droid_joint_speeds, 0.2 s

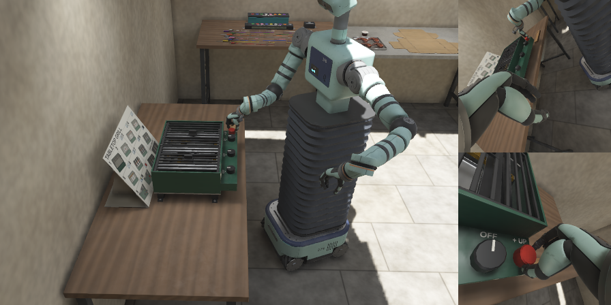R joints 30 2 -32 88 37 -147 147, 458 -112 120, 0 0 -100, 50 -86 0, 16, tips 10 19 104, 14 57 105, 5 38 53. L joints 0 79 7 71 151 -111 -53, 328 569 258, 0 0 -100, -34 94 0, 26, tips 13 -20 105, 18 -58 105, 4 -59 105. Torso joints 350. Base. Camera 1024 1418 1176, -27 -76 -59, -94 33 1

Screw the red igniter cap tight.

[0.03, 0.04, -0.05, 0.02, 0.13, -0.08, 0.11, 0.78, -0.008, -0.015, 0.003, 0.000, 0.013, 0.003, 0.000, 0.000, 0.000, -0.01, 0.00, 0.01, 0.00, 0.00, 0.00, 0.00, 0.68, 0.000, 0.000, 0.000, 0.000, 0.000, 0.000, 0.000, 0.000, 0.000, -0.001, 0.000, 0.000, 0.00]
